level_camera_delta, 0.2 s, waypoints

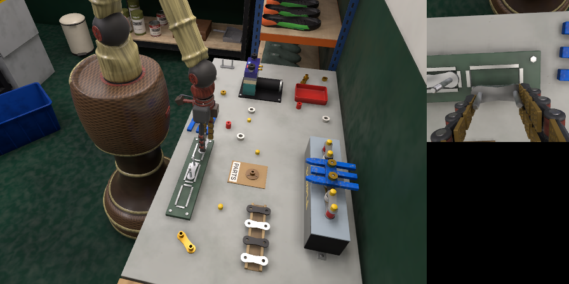R -32 749 735, 0 100 0, 22 0 98, 56. Base. Camera 1623, 0 72 70, 100 0 0

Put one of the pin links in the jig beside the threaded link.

R493503501500500500491 B500500500
